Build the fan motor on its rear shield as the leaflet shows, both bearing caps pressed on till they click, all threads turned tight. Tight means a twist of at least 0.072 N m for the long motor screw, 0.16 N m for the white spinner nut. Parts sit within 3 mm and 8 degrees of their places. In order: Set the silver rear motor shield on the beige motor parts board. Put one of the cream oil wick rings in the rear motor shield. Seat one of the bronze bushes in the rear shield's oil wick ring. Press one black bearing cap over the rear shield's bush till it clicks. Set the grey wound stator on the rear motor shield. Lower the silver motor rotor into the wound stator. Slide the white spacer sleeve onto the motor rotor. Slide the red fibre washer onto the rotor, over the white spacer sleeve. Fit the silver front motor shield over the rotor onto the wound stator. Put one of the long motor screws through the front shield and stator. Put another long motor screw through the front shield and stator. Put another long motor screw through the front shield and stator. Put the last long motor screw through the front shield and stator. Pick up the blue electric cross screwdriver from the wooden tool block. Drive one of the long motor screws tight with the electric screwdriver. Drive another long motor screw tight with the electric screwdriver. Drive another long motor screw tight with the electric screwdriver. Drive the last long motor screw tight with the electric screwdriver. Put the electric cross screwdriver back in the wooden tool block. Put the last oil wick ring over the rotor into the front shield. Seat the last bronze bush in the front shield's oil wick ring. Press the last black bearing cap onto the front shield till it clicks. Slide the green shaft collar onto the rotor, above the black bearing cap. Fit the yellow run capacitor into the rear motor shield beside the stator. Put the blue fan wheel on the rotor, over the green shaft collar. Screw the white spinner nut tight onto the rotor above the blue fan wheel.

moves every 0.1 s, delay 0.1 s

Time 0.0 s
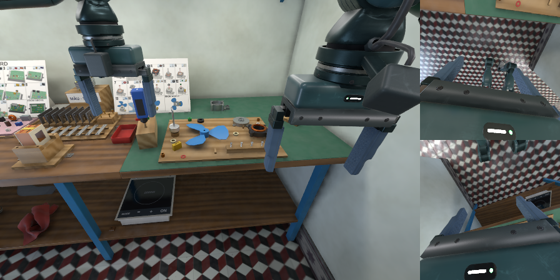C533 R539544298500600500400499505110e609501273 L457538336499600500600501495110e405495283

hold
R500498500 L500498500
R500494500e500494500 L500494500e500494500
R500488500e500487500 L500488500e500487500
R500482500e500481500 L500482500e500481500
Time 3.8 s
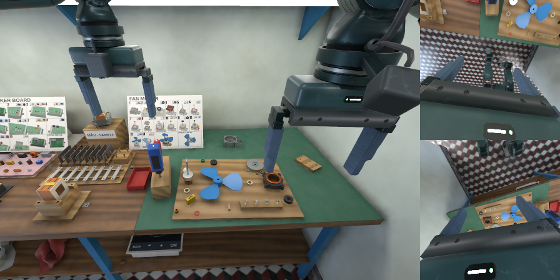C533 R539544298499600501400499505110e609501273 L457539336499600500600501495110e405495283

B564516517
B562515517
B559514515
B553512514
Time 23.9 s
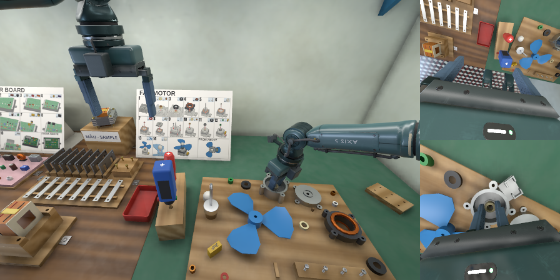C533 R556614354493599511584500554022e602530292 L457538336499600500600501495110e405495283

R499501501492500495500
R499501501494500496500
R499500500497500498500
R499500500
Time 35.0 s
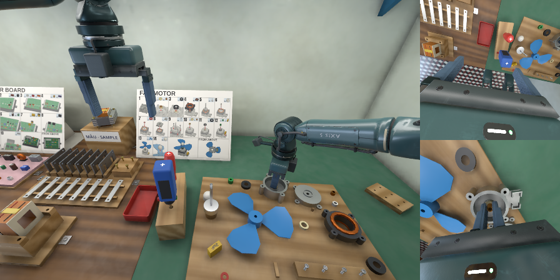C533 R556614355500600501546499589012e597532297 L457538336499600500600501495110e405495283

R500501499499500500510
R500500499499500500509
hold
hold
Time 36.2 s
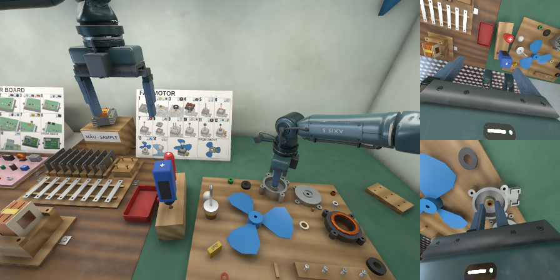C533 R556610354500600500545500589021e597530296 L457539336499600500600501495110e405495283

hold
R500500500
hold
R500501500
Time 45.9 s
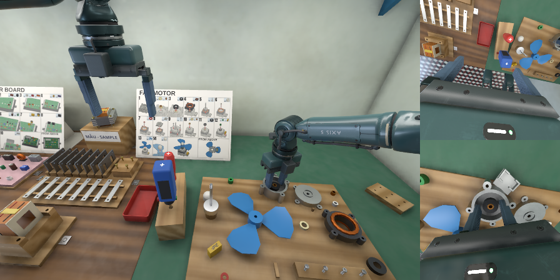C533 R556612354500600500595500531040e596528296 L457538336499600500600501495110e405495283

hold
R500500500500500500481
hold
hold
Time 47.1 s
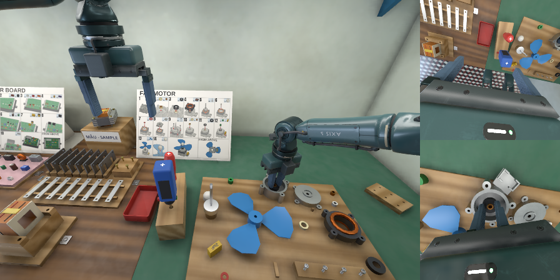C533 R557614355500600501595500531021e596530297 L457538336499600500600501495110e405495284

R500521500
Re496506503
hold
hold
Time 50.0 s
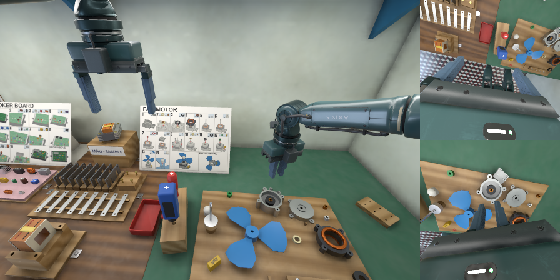C533 R555602354500600500595500532021e596523295 L457537336499600500600501495110e406495283

Le499496500
hold
hold
hold
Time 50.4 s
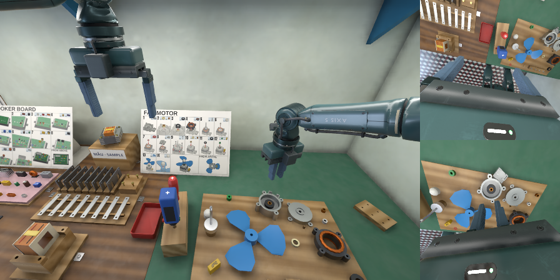C533 R555604354500600500595500532021e596524295 L457539336499600500600501495110e405495283

R509504492500504500540
R520510482500508500540
R530516474500512500540
R535519469500514500540e536509476
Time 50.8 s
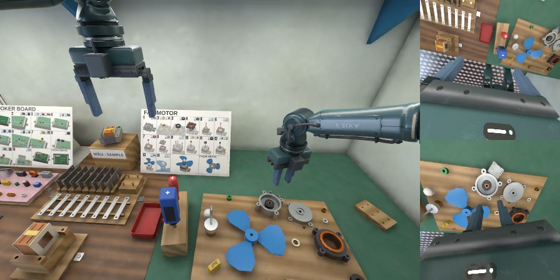C533 R563608347500600500598500521041e603524290 L457539336499600500600501495110e405495283

R537520467499515500540e538514472
R538520466499516500540e537518469
R538520467500516500536e534517467
R538521466500515500500e531518465
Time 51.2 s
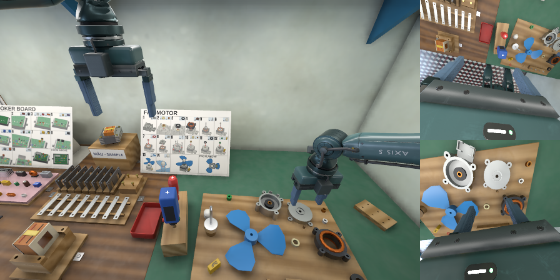C533 R577615334500600500600500501073e616529281 L457538336499600500600501495110e405495283

R537521466499515500500e528518463
R535522468499514500500
R524522479500510499500
R510521491
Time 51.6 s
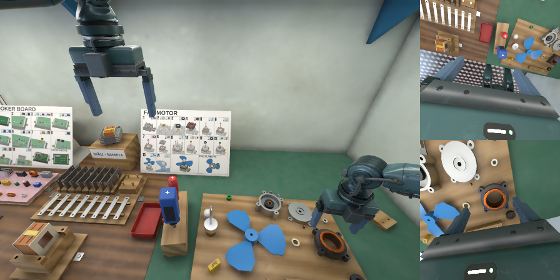C533 R593625320500600500598500478095e629537263 L457538336499600500600501495110e405495283

R503517498
R501509501500500500500
R500503500
hold
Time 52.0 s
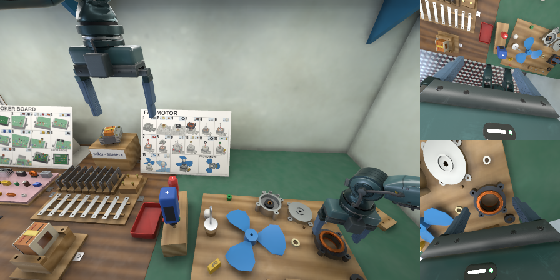C533 R593630320500600500597500478095e629539264 L457539336499600500600501495110e405495283

hold
R500500501
hold
hold
hold
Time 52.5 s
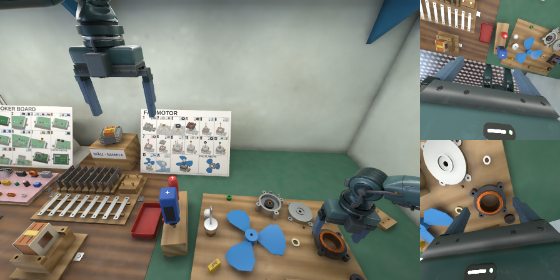C533 R593630320500600500597500478095e629539264 L457539336499600500600501495110e405495283

R499503499
R498507498
R498514497
R499520498
R501519500
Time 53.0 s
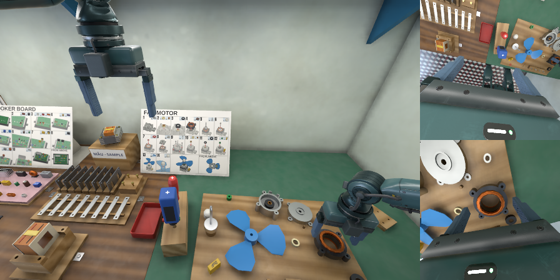C533 R593634319500600500597500478095e628541266 L457539336499600500600501495110e405495283

R501515500
R500509500
R500505500
hold
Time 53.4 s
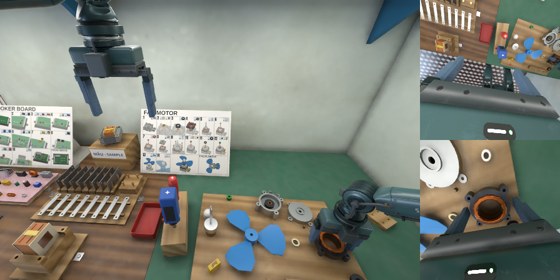C533 R593640319500600500597500478095e627542267 L457539336499600500600501495110e405495283

hold
R500500500500500500475
hold
hold
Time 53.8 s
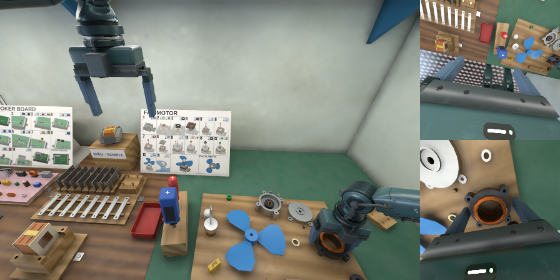C533 R593640319500600500597500478089e627543267 L457539336499600500600501495110e405495283

hold
hold
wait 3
R499491500
R498482501
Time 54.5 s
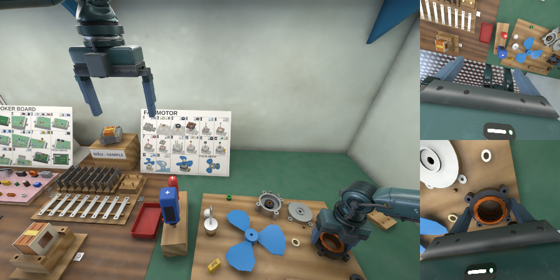C533 R593640319500600500597500478082e627543267 L457539336499600500600501495110e405495283

R490476509500502500500
R481474516500505500500
R471479524500507500500
R464485531501509500500
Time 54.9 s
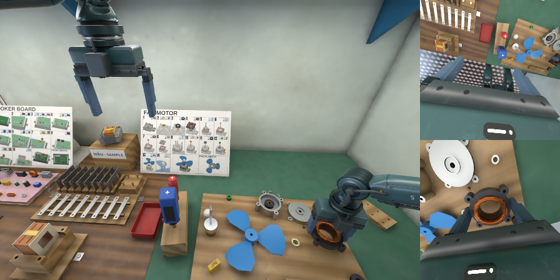C533 R587631323500600500596500473082e626540268 L457538336499600500600501495110e405495283

R461489532500510500500
R460488533501510500500
R461487532501510500500
R462488531501510500500
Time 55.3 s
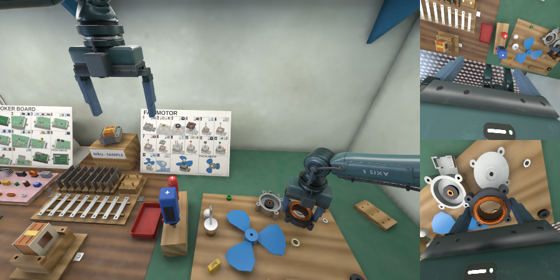C533 R571627337500600500591500459082e615539283 L457539336499600500600501495110e405495283

R462489531501510500500
R465492528500509500500
R476502519500506500500
R490511509e486505508
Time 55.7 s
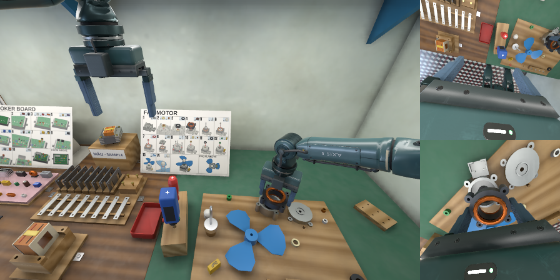C533 R556624350500600499585499447082e600540294 L457539336499600500600501495110e405495283

R499512502
R501506500
hold
hold
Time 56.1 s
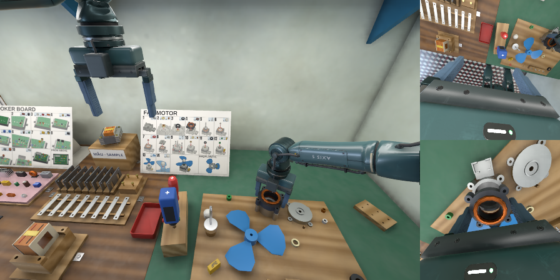C533 R554629351500600500584500446082e596543297 L457539336499600500600501495110e405495283

R500498500
hold
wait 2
R501499502
R503500504
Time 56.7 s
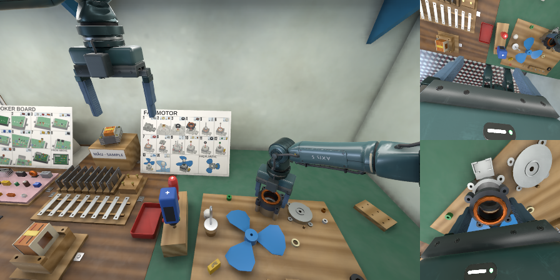C533 R554629351500600500584500446082e596543297 L457539336499600500600501495110e405495283

R505502506
R506503507500501500500
R503505505
R501506502
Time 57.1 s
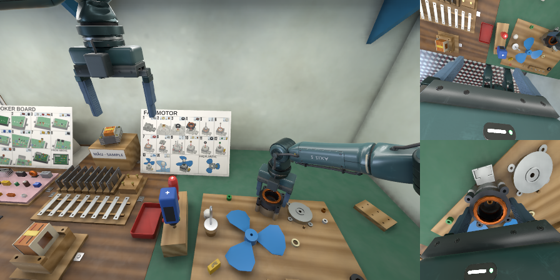C533 R557632354500600499584499445082e595545297 L457539336499600500600501495110e405495283

R500505500
hold
hold
R500500500501500500510
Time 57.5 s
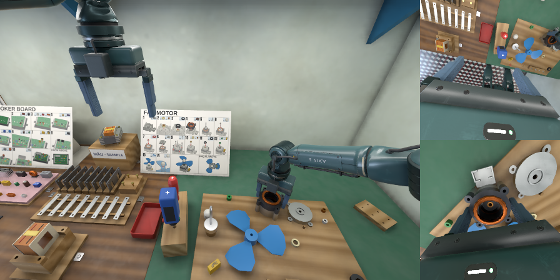C533 R557634354500600499584499445082e594546298 L457539336499600500600501495110e405495283

hold
hold
hold
R500500499
R500492499
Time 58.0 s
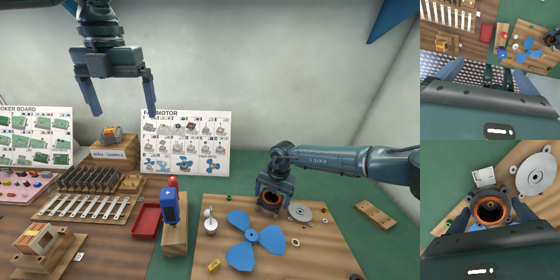C533 R557634354500600500584500445092e595546298 L457539336499600500600501495110e405495283

R500481500
R499472500
R497468498499500500460
R491468496499501500460
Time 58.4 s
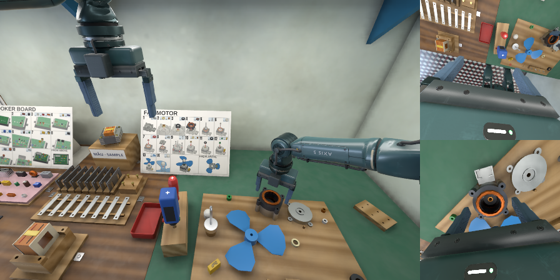C533 R556625354500600500584500445091e596542297 L457539336499600500600501495110e405495283

R482472493500501500460
R470476488500502500460
R462480484500503500460
R457482483500504500464e484485506
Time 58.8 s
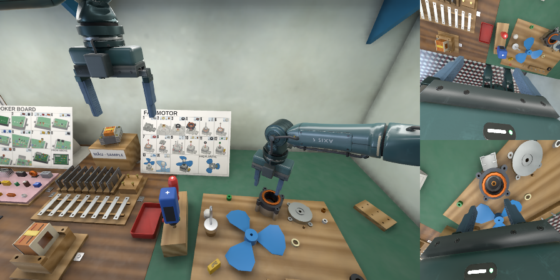C533 R547613350500600500582500443056e596536297 L457539336499600500600501495110e405495283

R455482482500504500500
R454482481499504500500
R454483482499504500500
R454483482500504500500
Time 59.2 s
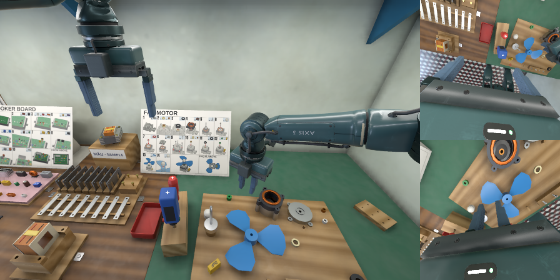C533 R525604341500600500578500438024e585529301 L457539336499600500600501495110e405495283

R455484482500503500500
R459488483500503500500
R462494485500503501500
R472509489
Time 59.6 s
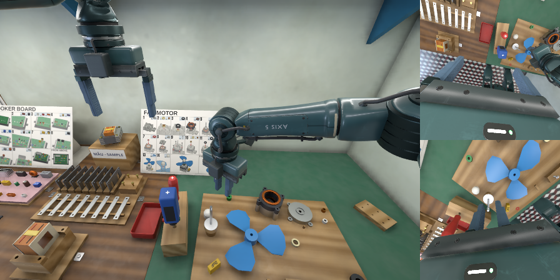C533 R507599334500600500575500434024e573526303 L457539336499600500600501495110e405495283

R482524494500501500500
R491538497500501500500
R498545499
R501540501
